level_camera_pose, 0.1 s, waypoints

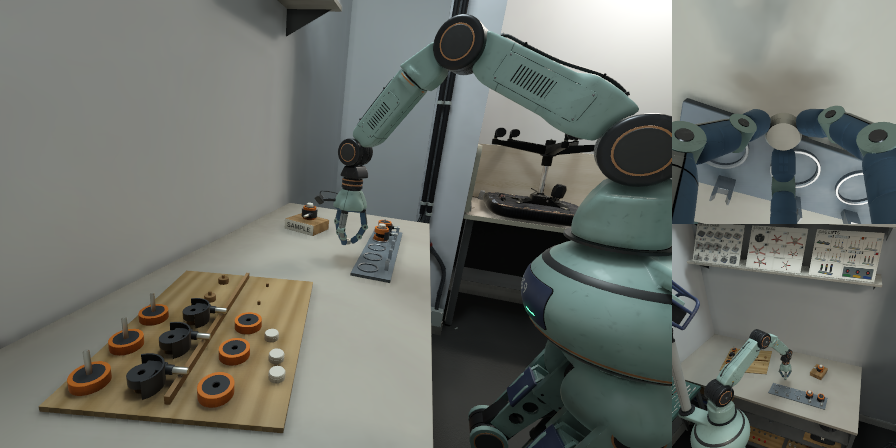R 60 319 922, 0 100 0, 39 0 92, 22, tips 0 -19 146, 16 9 146, -16 9 146. Base. Camera 391, 2 29 96, 100 -9 0
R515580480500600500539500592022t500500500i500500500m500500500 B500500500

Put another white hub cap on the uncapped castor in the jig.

R527577502500600500548500588007t500505498i493497498m506497498
